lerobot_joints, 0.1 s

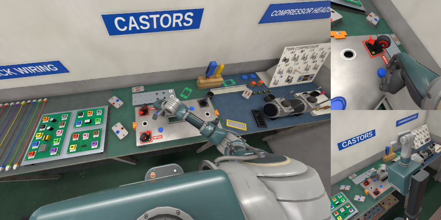R joints 17 28 -42 104 23 -61 16, 491 -28 51, 0 1 -100, 87 50 0, 16, tips 17 25 106, 17 69 107, 6 43 74, -9 40 66, -21 39 60. Torso joints 792. Base. Head -10 60. Camera 127 -4 717, 49 -9 -87, -17 -98 1
{"j1.pos": 17.1, "j2.pos": 28.3, "j3.pos": -42.2, "j4.pos": 104.3, "j5.pos": 23.0, "j6.pos": -60.7, "j7.pos": 16.0, "grip.pos": 17, "thumb_x.pos": 16.8, "thumb_y.pos": 25.4, "thumb_z.pos": 106.1, "index_x.pos": 17.3, "index_y.pos": 69.4, "index_z.pos": 107.2, "middle_x.pos": 5.9, "middle_y.pos": 43.3, "middle_z.pos": 73.7, "ring_x.pos": -9.5, "ring_y.pos": 40.4, "ring_z.pos": 65.7, "little_x.pos": -21.3, "little_y.pos": 39.1, "little_z.pos": 59.5, "t1.pos": 792.2, "forward.pos": 0.0, "left.pos": 0.0, "turn_left.pos": 0.0, "pan.pos": -10.0, "tilt.pos": 59.9}

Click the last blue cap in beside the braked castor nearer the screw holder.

{"j1.pos": 21.4, "j2.pos": 31.2, "j3.pos": -41.4, "j4.pos": 103.2, "j5.pos": 30.5, "j6.pos": -60.7, "j7.pos": 11.4, "grip.pos": 29, "thumb_x.pos": 16.8, "thumb_y.pos": 17.4, "thumb_z.pos": 106.1, "index_x.pos": 16.3, "index_y.pos": 76.4, "index_z.pos": 107.2, "middle_x.pos": 5.6, "middle_y.pos": 43.3, "middle_z.pos": 73.7, "ring_x.pos": -9.5, "ring_y.pos": 40.7, "ring_z.pos": 65.8, "little_x.pos": -21.2, "little_y.pos": 39.4, "little_z.pos": 59.7, "t1.pos": 793.4, "forward.pos": 0.0, "left.pos": 0.0, "turn_left.pos": 0.0, "pan.pos": -9.9, "tilt.pos": 59.8}
